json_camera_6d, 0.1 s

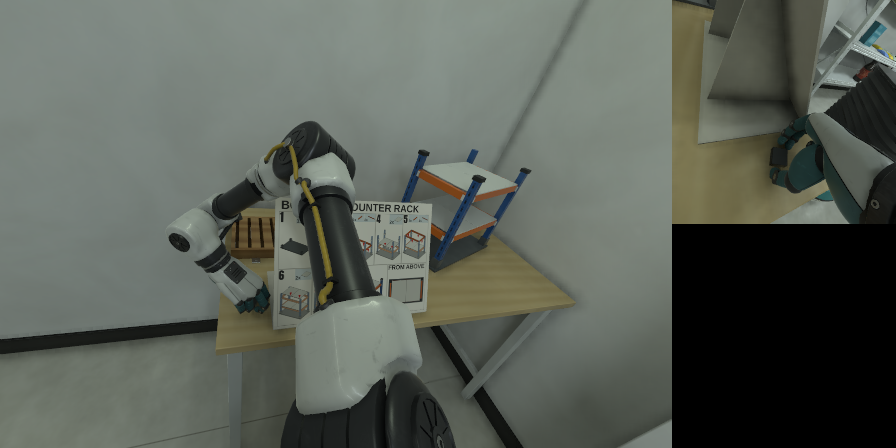R -207 186 656, -11 72 68, 90 36 -24, 37, tips 15 21 124, 23 73 125, 6 73 125, -10 40 66, -21 39 60. Base. Head -76 29. Camera 555, 19 -83 -53
{"arm": {"position": [-0.207, 0.186, 0.656], "rotation": [0.414, -0.589, 0.694, 0.904, 0.357, -0.236], "gripper": 0.037, "thumb": [0.015, 0.021, 0.124], "index": [0.023, 0.073, 0.125], "middle": [0.006, 0.073, 0.125], "ring": [-0.010, 0.040, 0.066], "little": [-0.021, 0.039, 0.060]}, "base": [0.000, 0.000, 0.000], "head": [-1.334, 0.513]}

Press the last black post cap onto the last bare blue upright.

{"arm": {"position": [-0.207, 0.186, 0.656], "rotation": [0.414, -0.589, 0.694, 0.904, 0.358, -0.235], "gripper": 0.031, "thumb": [0.015, 0.026, 0.124], "index": [0.023, 0.068, 0.125], "middle": [0.006, 0.068, 0.125], "ring": [-0.010, 0.040, 0.066], "little": [-0.021, 0.039, 0.060]}, "base": [0.000, 0.000, 0.000], "head": [-1.334, 0.514]}
